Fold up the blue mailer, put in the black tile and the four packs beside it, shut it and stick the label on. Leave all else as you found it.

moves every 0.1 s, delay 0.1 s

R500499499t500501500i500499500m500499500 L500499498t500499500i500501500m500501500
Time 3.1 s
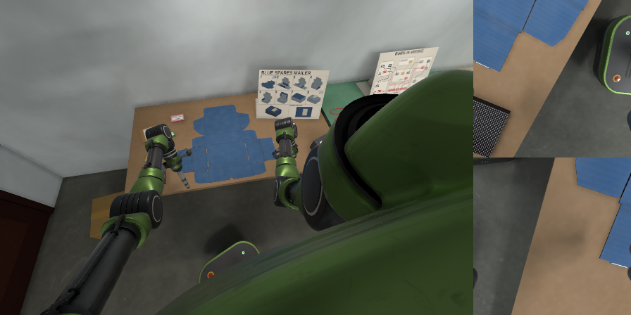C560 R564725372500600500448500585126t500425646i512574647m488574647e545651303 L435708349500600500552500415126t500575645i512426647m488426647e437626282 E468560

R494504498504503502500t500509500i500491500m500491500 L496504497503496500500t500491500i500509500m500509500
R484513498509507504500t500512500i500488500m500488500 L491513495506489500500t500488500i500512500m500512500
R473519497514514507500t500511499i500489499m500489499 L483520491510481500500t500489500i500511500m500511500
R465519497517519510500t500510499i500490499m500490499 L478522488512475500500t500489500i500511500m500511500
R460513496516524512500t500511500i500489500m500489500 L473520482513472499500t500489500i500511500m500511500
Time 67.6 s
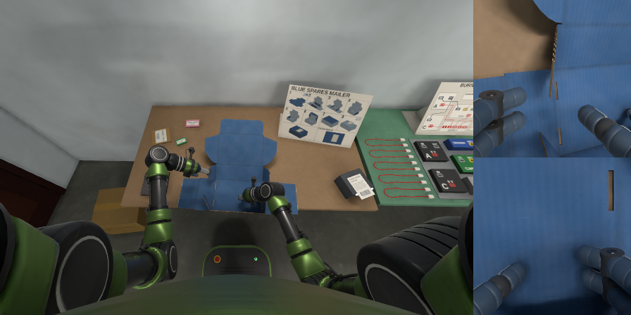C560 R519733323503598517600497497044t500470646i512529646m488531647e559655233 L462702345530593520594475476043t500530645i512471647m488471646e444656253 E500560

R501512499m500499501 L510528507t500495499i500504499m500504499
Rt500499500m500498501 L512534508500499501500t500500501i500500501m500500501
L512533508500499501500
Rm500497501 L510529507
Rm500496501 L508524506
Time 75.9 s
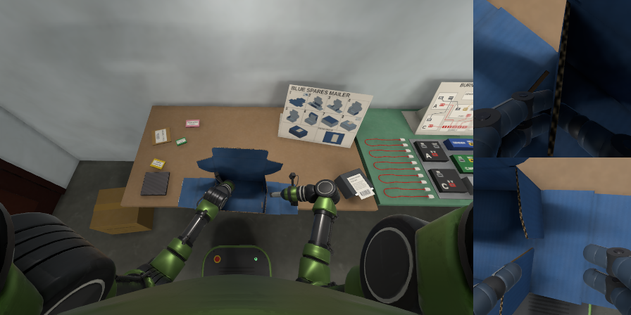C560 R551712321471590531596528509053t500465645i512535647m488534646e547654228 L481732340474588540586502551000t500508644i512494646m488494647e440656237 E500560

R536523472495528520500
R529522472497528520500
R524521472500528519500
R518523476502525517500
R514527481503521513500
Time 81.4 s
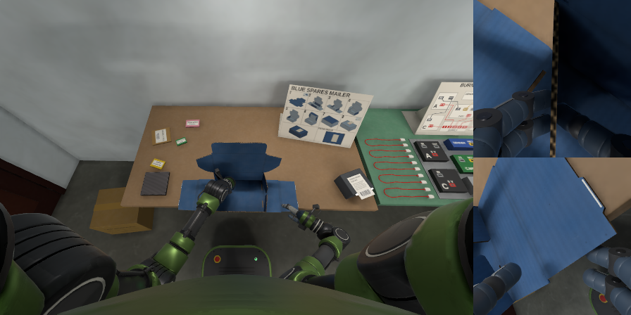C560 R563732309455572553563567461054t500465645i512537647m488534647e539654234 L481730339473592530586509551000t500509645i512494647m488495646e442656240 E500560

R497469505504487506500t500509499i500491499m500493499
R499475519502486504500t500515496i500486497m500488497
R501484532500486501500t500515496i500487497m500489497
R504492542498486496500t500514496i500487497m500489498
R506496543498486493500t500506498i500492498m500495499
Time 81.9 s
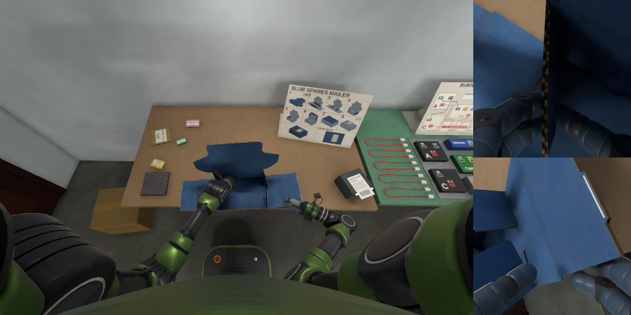C560 R562721317442568545565571474026t500480642i512524645m488522644e545655237 L481730340473592530586509551000t500508645i512494647m488495646e442656240 E500560

R508497535498487492500t500503499m500496500
R508498524498488492500t500503499i500495499m500497499
R506498512499492495500t500512496i500486497m500488497 Li500521489m500518490
Rm500488497
R501499499500499499500t500510497i500488497m500489497
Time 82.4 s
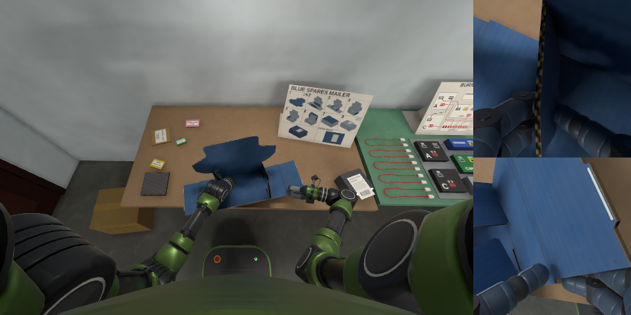C560 R565721328443576532576564485004t500492638i512514643m488512642e558656247 L481731339473592530586509551000t500508644i512494647m488495646e442656240 E500560

Rt500506499i500491498m500492499
Rt500506499i500491498m500493499
Rt500507498i500490497m500493498
Rt500508497i500488496m500491497
R498500498t500509496
R495501489500503500500i500488495
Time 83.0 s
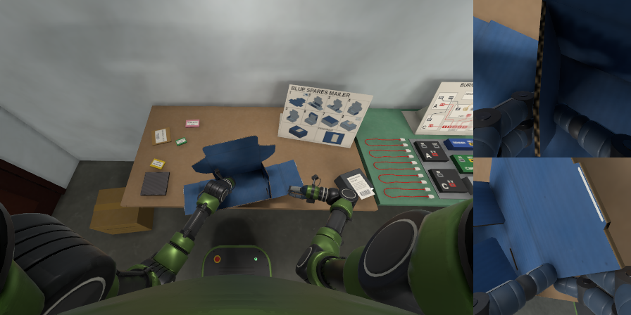C560 R565721328443576532576563485000t500496639i512510644m488507643e558656248 L481731339473592530586509551000t500508644i512494647m488495646e442656240 E500560

R492502479500506500500t500510496i500487495m500491497
R489504471500509500500i500486494
R488504469501510500500i500485494m500493498
R487505469501509500500t500510495i500484493
R487505471501509500500m500492497
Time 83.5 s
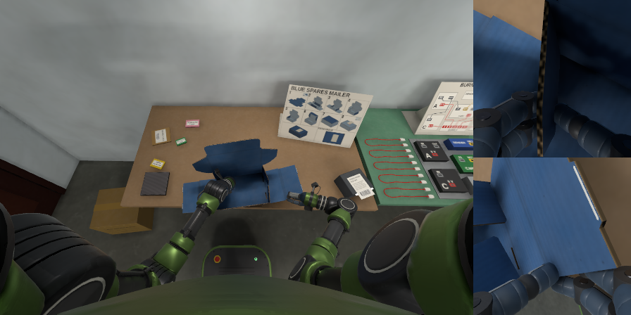C560 R563722320447576537574563478000t500497640i512510645m488505643e550656240 L481730339473591530586509551000t500508644i512494647m488495646e442656240 E500560

R487505473500508500500
R488505476500508500500t500508496i500487495m500494498
R491503484t500503499i500496499m500498500
Rt500499500i500501500m500501500
Rt500498500i500502500m500502500
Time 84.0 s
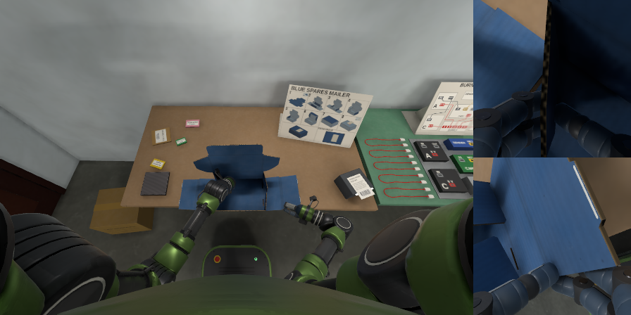C560 R558724310451576543571563469000t500497640i512511646m488505643e539654231 L481731340473592530586509551000t500508644i512494647m488495646e442656240 E500560

R499500499t500496500i500502499m500503499
Rt500495501i500503499m500504500 Li500522488m500517490
Rt500488503i500508500m500513502
Rt500487504i500509500m500516503
Rt500488504i500508500m500514503
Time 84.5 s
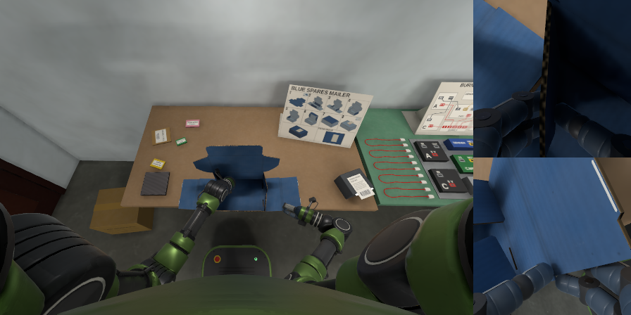C560 R558724309452576544571563469007t500490641i512518646m488511644e538654231 L481731339473592530586509551000t500508644i512494647m488495646e442656240 E500560

Rt500492503i500505500m500506502
R501499500t500491502i500507500m500505501
R507495501502501503500t500487501i500513500m500509500
R514490502503502507500i500513500
R518487502504503510500t500493500i500510500
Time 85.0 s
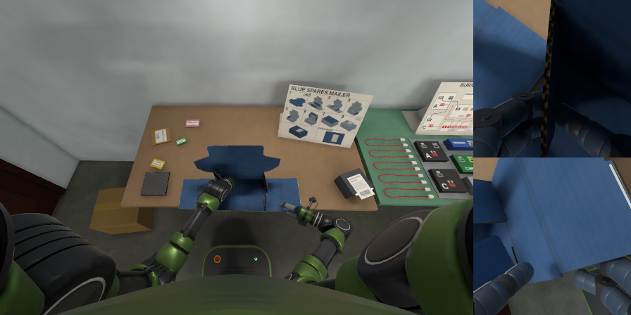C560 R558724309451575544571564469039t500473646i512531646m488527647e539654231 L481731339473592530586509551000t500508644i512494647m488495646e442656240 E500560

R517488502504503510500m500503500
R512492502i500501499
Ri500498500
Ri500496500
Ri500494500
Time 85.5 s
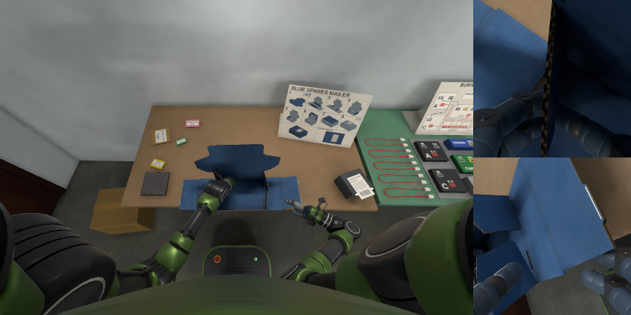C560 R564719311445567549562573470054t500466646i512541646m488533646e542655236 L481731339473592530586509551000t500508644i512494647m488495646e442656240 E500560

Ri500494500
Ri500493500
Ri500494500
R499499499i500494500 L500502499t500486494i500518491m500514493
R498499500 L500505499t500489496i500516492m500512494
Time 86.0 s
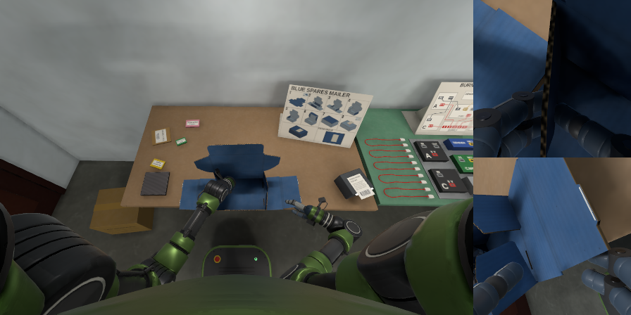C560 R564719311445567549562573470051t500466646i512535647m488533646e542655236 L481731340473592530586509551000t500508644i512494647m488495646e442656240 E500560

R497499501 L500507499t500491497i500515493m500511495
R496500501 L499508499t500492497i500514493m500510495
R497500501 L499510499i500513494m500509496
R497500502i500496499 L499511499t500492497m500508496
R498499503 L499510499i500512495m500507497
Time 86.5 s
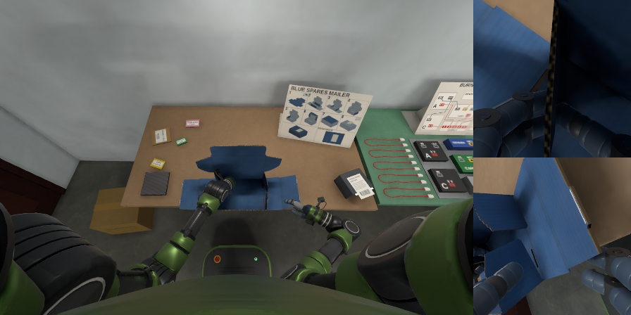C560 R563720311445567549562573470050t500466646i512534647m488533646e542655236 L481732340473591530586508551000t500510645i512494646m488495646e442656241 E500560

R499498504 L498509499t500492497
R500497506 Lt500490496i500509497m500506498
R500497509
R500497511
R499497512
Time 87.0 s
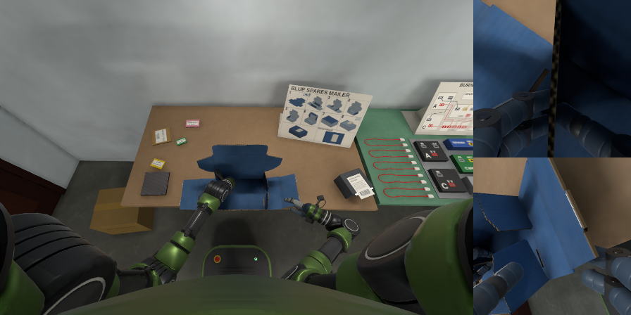C560 R563719314445567549562573470050t500466646i512534646m488533646e543655236 L481732340473591530586508551000t500509645i512494647m488495645e442656242 E500560

R500497511
R500497510
R500497506
hold
hold
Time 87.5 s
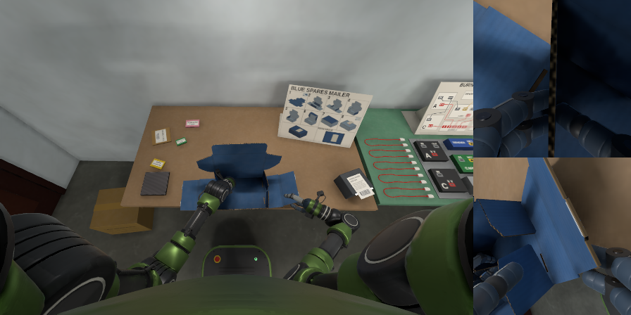C560 R563718318445567549562573470050t500466646i512534646m488533646e545655237 L481732340473591530586508551000t500509645i512494647m488495645e442656242 E500560

hold
R501500499503497496500t500501500i500498500
R503501497505493491500t500506499i500496500m500496500
R504501496506491488500t500513497i500490499m500490499
R505500497506490487500t500514496i500488498m500489498
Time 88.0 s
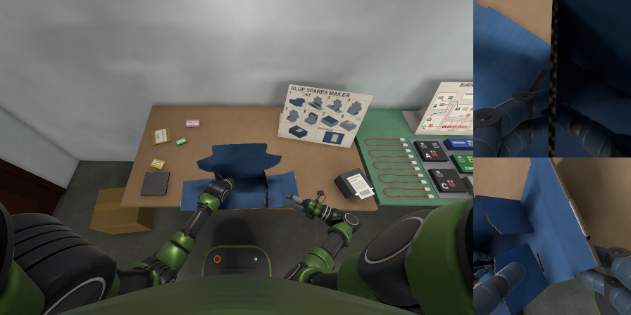C560 R564718317446569549568570476046t500470645i512533647m488532646e545655237 L481732340473591530586508551000t500509645i512494647m488495645e442656242 E500560

R505501502505492490500t500516495i500485497m500487497
R505501508503495493500t500510497
R504498511501497497500t500506498i500491497
R502495511499498499500t500504499i500493498m500496499
R501495507t500512496i500485496m500488497
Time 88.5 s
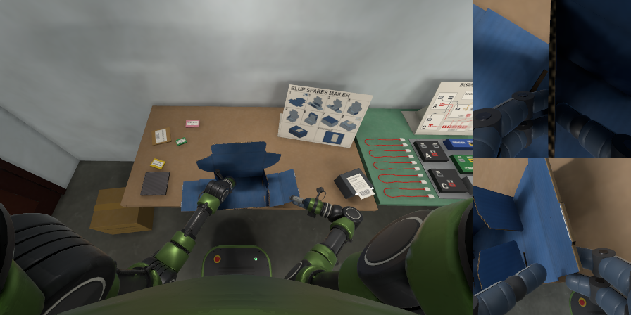C560 R567718319450572548577562486015t500487640i512521644m488518644e547656238 L481732341473591530586508551000t500509645i512494647m488496644e442656242 E500560

Rt500511497i500485496m500488497
R499498501t500509497i500486496m500489497
Rt500506499i500489497m500492498
Rt500501501i500494499m500497500
Ri500495500m500497501
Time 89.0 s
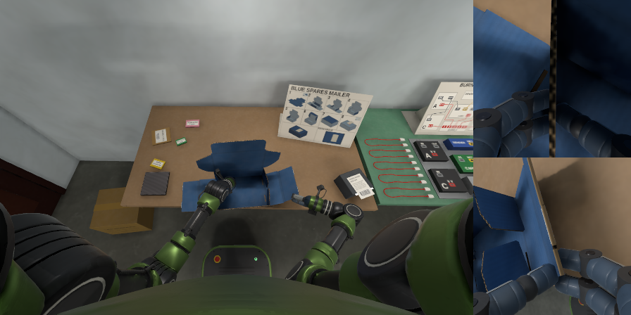C560 R567717320450573547577562486000t500497638i512511643m488509642e548656239 L481732341473591530586508551000t500509645i512494647m488496645e442656242 E500560

Rt500504499i500493498m500495499
Rt500502500i500494498m500496499
R499499500t500505498i500492497m500494498
R498496499499496496500t500504498i500493497m500495498 L497510496
R497492498497493492500t500505498i500492497m500494498 L497512496
R495488498496490488500t500502499i500495498m500497499
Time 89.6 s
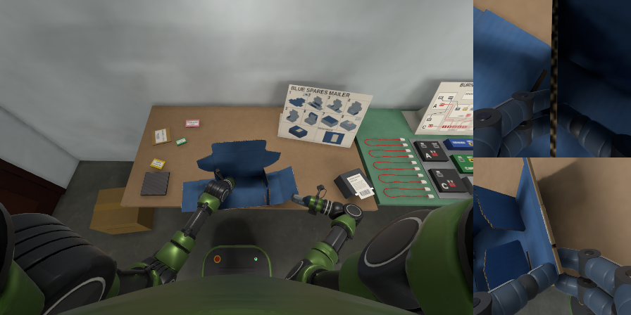C560 R567717320450573546578561487000t500497639i512511644m488508643e548656239 L481732341473591531586508551000t500509645i512494647m488496645e442656241 E500560

R492487498496489487500t500506498i500491497m500494498
R488485498496489486500t500508497i500489496m500493498
R485485498495491486500t500510495i500487495m500492497
R482485498495493487500t500511494i500487494m500492496
R482486499495495490500t500513493i500484493m500491496
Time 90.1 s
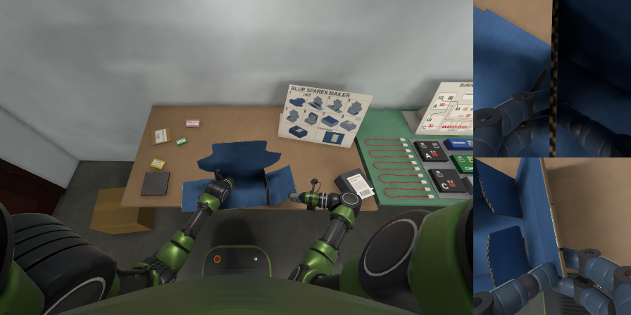C560 R563712319460585534590544496000t500497640i512511645m488505643e547655235 L482733341473591531586508551000t500510645i512494647m488496644e443656242 E500560

R487491499497497494500
R494496499498498497500
R498499499
hold
hold
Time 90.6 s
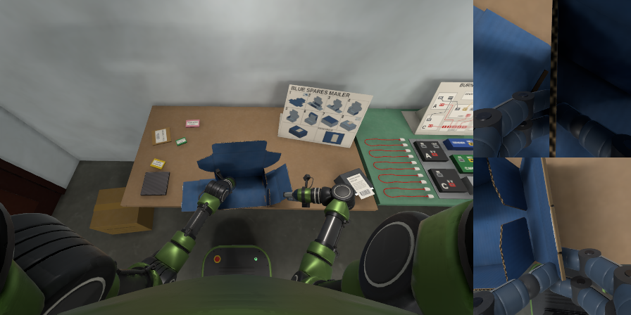C560 R559708319467590528594534499000t500497640i512511645m488503643e546655232 L482733341473591531586508551000t500510645i512494647m488496644e443656242 E500560

R491491498499499500500
R481483497497499499500t500510495i500488495m500494497
R470477497496497498500t500503498i500496498m500498499
R464478497496495497500t500499500i500501500m500501500
R460481497497493497500t500498500i500502500m500502500
